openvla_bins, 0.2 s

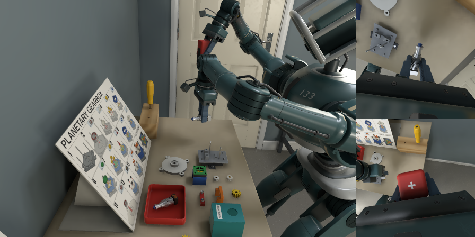R 101 -268 1086, -50 83 24, -35 -45 82, 42. L 92 -4 993, -4 88 47, -24 -46 85, 21. Base. Camera 576, 3 -88 -47

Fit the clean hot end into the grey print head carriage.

128 128 128 128 128 128 74 140 142 97 127 146 138 29 128 128 128
